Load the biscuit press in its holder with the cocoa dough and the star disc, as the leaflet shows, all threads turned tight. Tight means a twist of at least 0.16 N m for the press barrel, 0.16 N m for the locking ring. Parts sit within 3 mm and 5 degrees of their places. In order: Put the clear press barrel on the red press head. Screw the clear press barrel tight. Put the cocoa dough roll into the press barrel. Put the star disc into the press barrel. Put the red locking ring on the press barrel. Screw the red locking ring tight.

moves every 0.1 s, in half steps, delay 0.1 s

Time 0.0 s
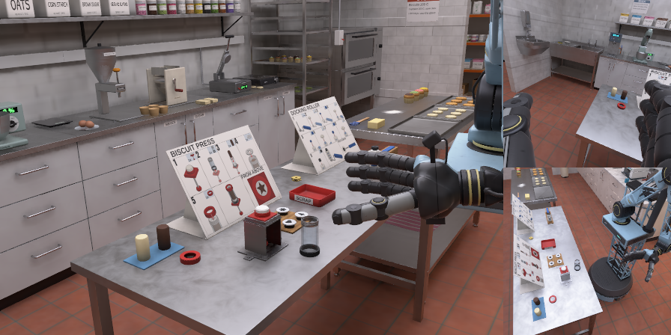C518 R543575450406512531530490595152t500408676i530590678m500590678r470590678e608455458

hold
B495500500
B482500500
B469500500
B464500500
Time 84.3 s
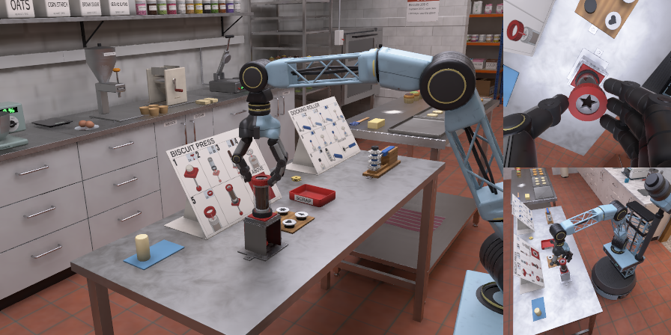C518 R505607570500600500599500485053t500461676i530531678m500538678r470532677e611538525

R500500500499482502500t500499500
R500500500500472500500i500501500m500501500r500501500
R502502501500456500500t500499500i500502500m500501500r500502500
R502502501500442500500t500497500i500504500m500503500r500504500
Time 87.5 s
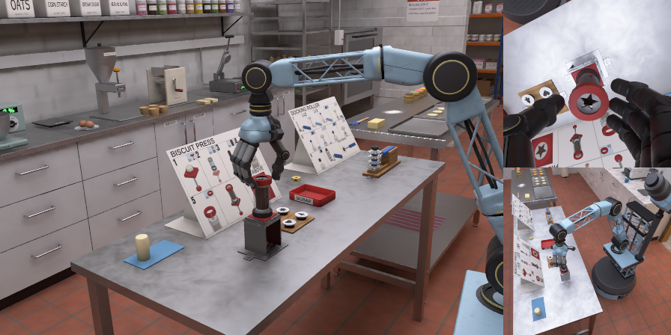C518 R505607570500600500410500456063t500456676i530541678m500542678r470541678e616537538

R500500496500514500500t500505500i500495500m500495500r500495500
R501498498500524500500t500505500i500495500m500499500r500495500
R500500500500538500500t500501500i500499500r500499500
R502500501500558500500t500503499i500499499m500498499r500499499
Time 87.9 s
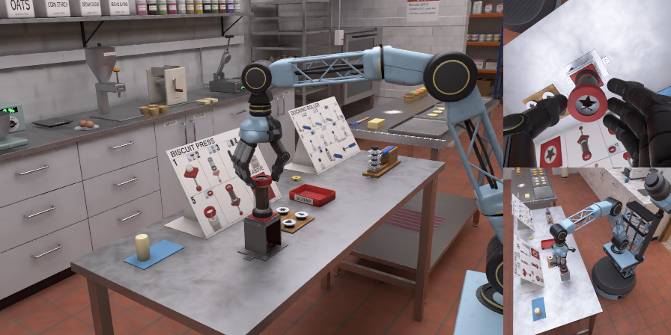C518 R505607570500600500402500478056t500460676i530536678m500539678r470536678e616537537

R500500500500574500500t500505499i500498499m500496499r500499499
R500500500500582500500t500507498i500497499r500497499
R500500500500584500500t500506499r500498500
R500498500499584502500t500507499i500497500m500494499r500497500
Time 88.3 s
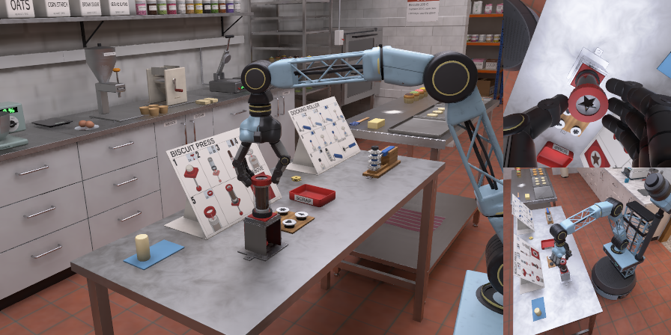C518 R505608569500600500405500532054t500462675i530534677m500539678r470534677e615537535

R500498500499584502500m500493499
R500500500500584500500i500498500r500498500
R500500500500584500500t500506499i500498500m500492499r500498500
R500500500500584500500t500507499
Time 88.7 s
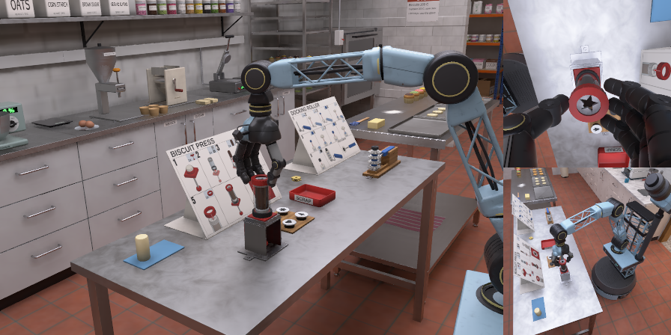C518 R505608569500600500449500586053t500463675i530531677m500539678r470532677e615537533

R502500501500584500500m500491499
R500500500499584502500i500499500r500499500
R499500502499584502500
R499500502498584499500
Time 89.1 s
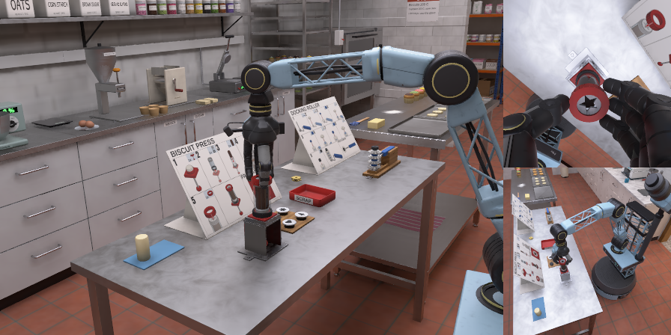C518 R505608569500600500503500600053t500464675i530530677m500540678r470531677e614537530

R500500500498584499500t500505499m500492499
R502500501500584500500t500504499i500501500r500501500
R502500501500584500500m500493499
R500502500500584500500
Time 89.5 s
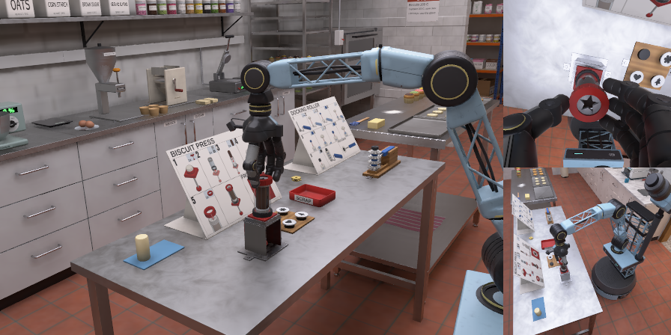C518 R505608570500600500568500573053t500463676i530531677m500539678r470531677e613537528

R500502500500584500500m500492499
R500500500500584500500t500506499r500499500
R500500500500582500500t500507499i500499500m500491499
R502500501500582500500t500508499
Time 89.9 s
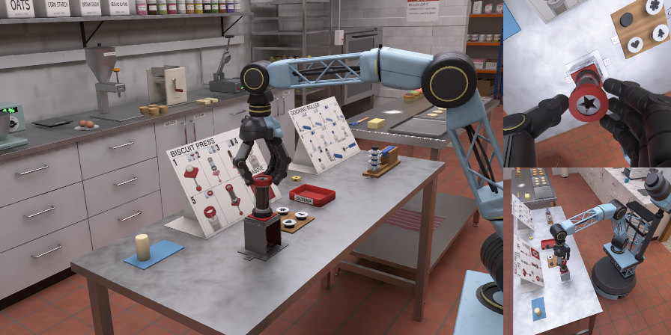C518 R505608569500600500598500519053t500463676i530531677m500539678r470531677e612537526

R502502501500584500500
R500502500500566500500t500507499m500492499
R500500500500532500500t500506499m500493499
Rt500505499i500501500r500501500
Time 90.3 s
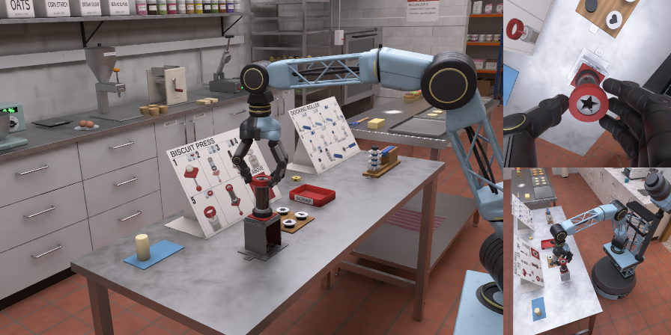C518 R505608570500600500598500481053t500463676i530530677m500539678r470530677e612538524

Rt500504499m500494499
hold
R500500500500496500500t500502500m500497500
R500500500498494499500t500501500i500499500m500500501r500499500
R502500501498488499500t500499500i500499500m500501500r500499500
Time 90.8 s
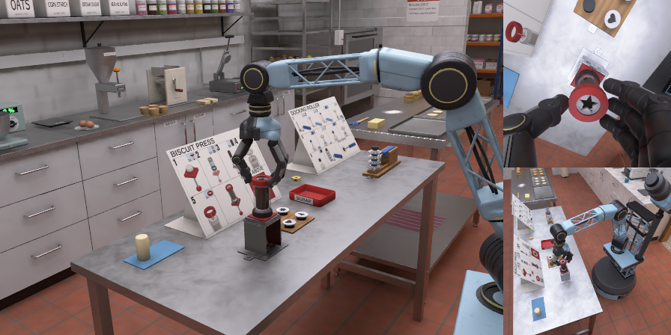C518 R505608570500600500599500483054t500462676i530531677m500539679r470531677e611538524

R502502501500478500500i500501500r500501500
R503500499500466500500t500499500i500502500m500501499r500502500
R501500498500450500500t500499500m500502500r500503500
R500500500500434500500t500495500i500506500m500505500r500506500
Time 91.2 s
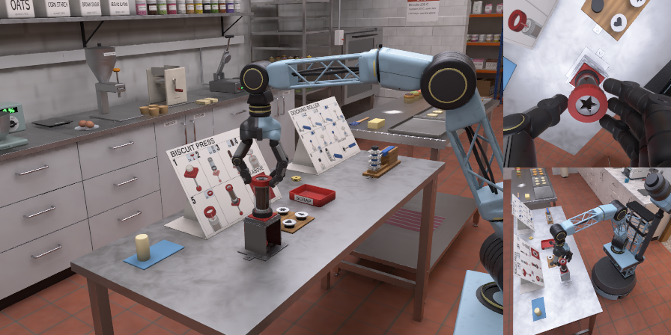C518 R505608570500600500600500503056t500460676i530531677m500540678r470532677e612538525

R503498499500424500500t500493500i500510501m500505500r500509501
R503498499500420500500t500493500m500503500
R501500498500418500500t500497500m500500499
R500500500500418500500t500500499i500503500m500498500r500503500
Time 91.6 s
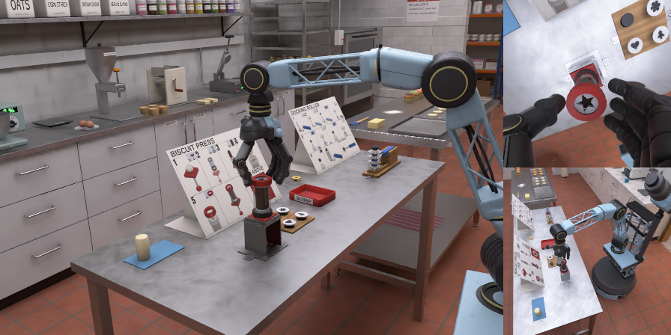C518 R505608569501600500582500557067t500454676i530540678m500544678r470540678e613537527

R500500500499418502500t500501500
R503498499499418502500t500501500
R503500499500416500500
R500500500502418501500
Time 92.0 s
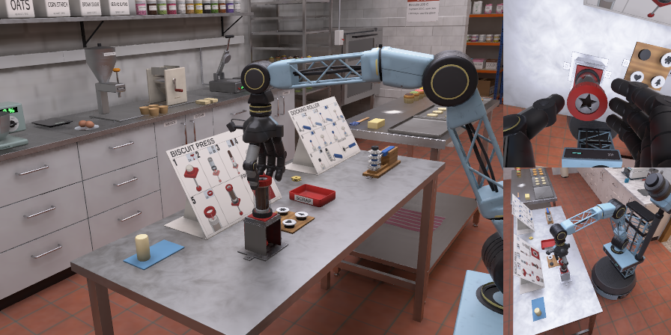C518 R505608569500600500525500597064t500455676i530542678m500543678r470542678e614537530

R500498500502418501500
R500498500500418500500
R500500500500418500500
R499500502500418500500
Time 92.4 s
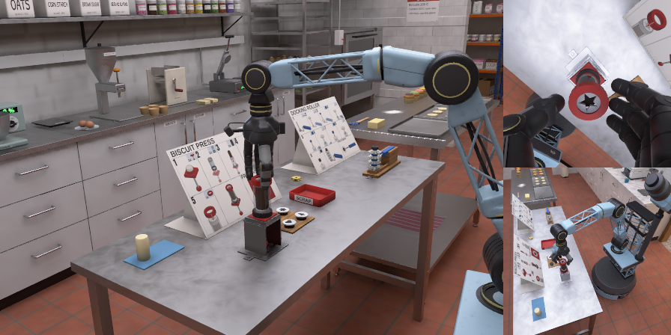C518 R505608569500600500471500596064t500455676i530542678m500543678r470542678e615537532

R500498500500418500500
R500500500500418500500
R502500501500418500500
R502500501500418500500
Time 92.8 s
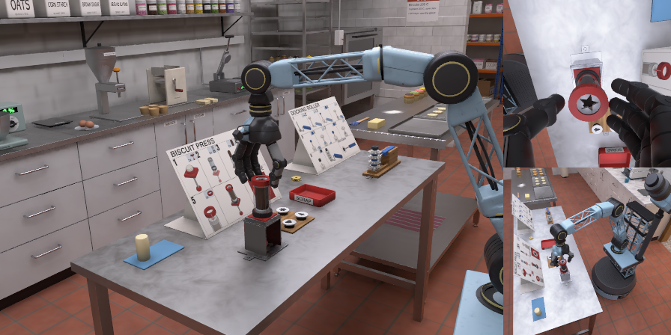C518 R505608569500600500416500554064t500455676i530542678m500543678r470542678e616537534

R500500500500418500500
R500500500500416500500
R500500500500416500500
R500500500500418500500
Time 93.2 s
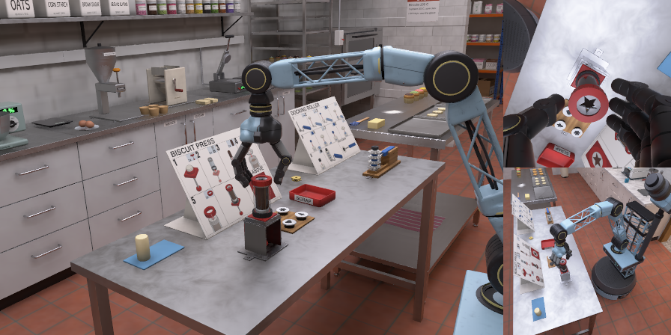C518 R505608569500600499400500493064t500455676i530542678m500543678r470542678e616537536

R500500500502418501500
R500498500502418501500
R500498500500418500500
R500500500500436500500
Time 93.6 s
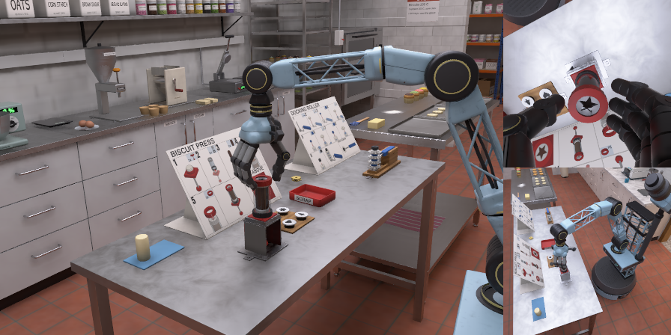C518 R505608569500600500423500436064t500455676i530542678m500543678r470542678e617537538

R502500501500470500500
hold
hold
R499500502t500502500i500498500m500498500r500498500
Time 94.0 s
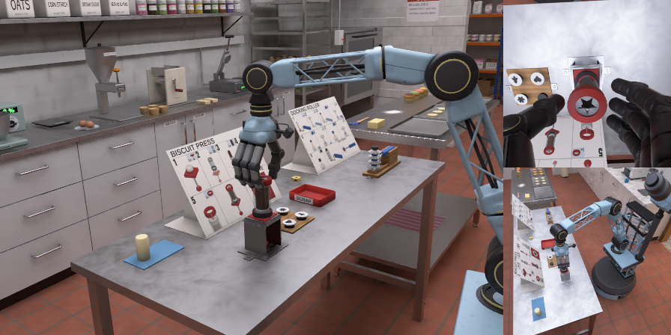C518 R505608569500600500432500426064t500455676i530542678m500543678r470542678e617537539

R501500503500506500500t500505500i500495500m500494500r500495500
R501502503500510500500t500509500i500491500m500491500r500491500
R501500503500514500500t500511500i500489500m500489500r500489500
R501500503500524500500t500512500i500488500m500500499r500488500
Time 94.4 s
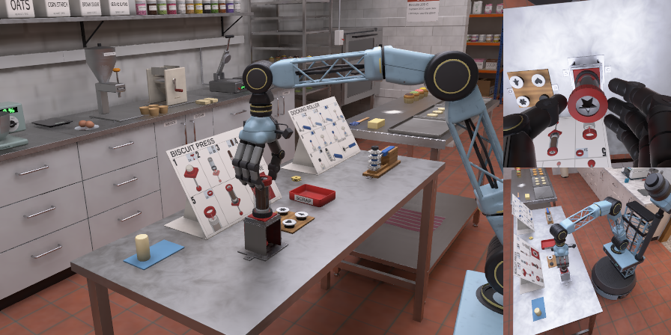C518 R505608570500600500427500431053t500461676i530535678m500538679r470535678e617537539

R502500501500538500500t500499500i500488500m500501499r500488500
R501500498500558500500t500502499i500500499m500495499r500501500
R501500498500574500500t500506498i500501499m500489498r500501499
R501500498500582500500t500513496i500500498m500488498r500500498
